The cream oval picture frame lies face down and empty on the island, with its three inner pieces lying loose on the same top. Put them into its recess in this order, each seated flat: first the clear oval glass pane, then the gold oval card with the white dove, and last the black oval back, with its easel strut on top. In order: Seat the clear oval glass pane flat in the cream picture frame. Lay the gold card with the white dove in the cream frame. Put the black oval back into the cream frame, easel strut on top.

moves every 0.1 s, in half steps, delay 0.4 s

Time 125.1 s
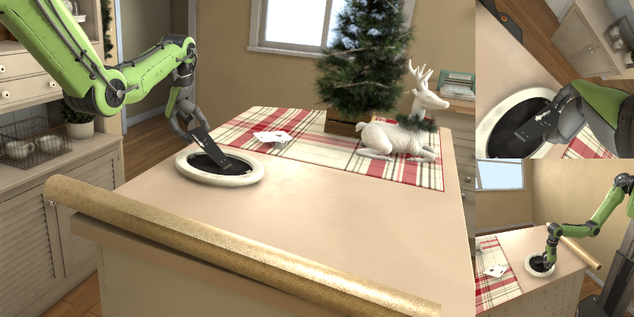C522 R475586502564577497429560536058t515508624i524580626m506583625r490540563e436543433

R463442512502500507500
R459428513502500507500
R459422513502498507500
R461428512502498507500
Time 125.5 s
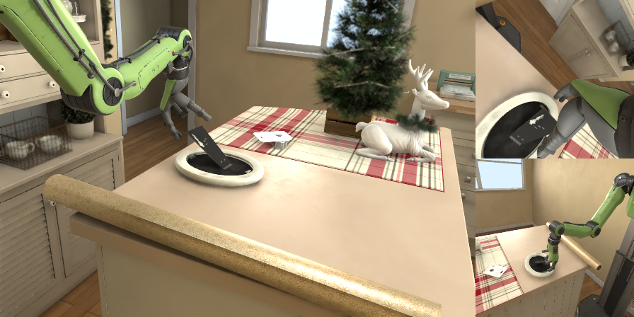C522 R471581503562578498427558536096t515489623i524604625m506606625r490540566e434543434

R468442510500500506500
R477458508
R488480505499500502500
hold
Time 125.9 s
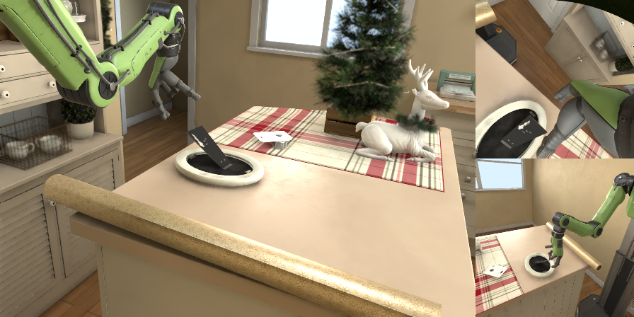C522 R463567506558581501424554536096t515488623i524606624m506606625r490541566e430540439

R500500500
hold
hold
hold
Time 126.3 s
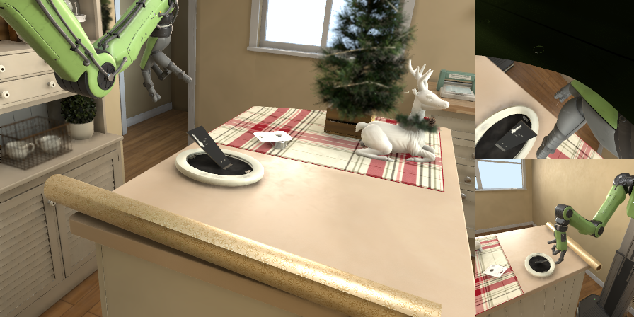C522 R458558507556583501422551536096t515488623i524606624m506606625r490541566e428537443

hold
hold
hold
hold
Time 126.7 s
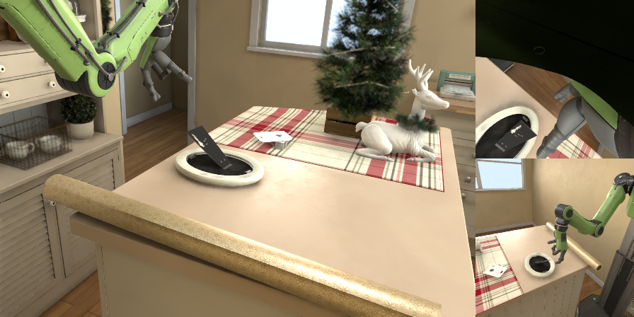C522 R458558507555583501422551536096t515488623i524606624m506606625r490541566e428537443

hold
hold
hold
hold
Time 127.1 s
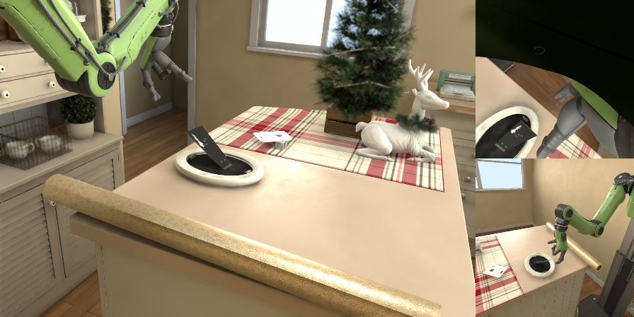C522 R458558507555583501422551536096t515488623i524606624m506606625r490541566e428537443

done
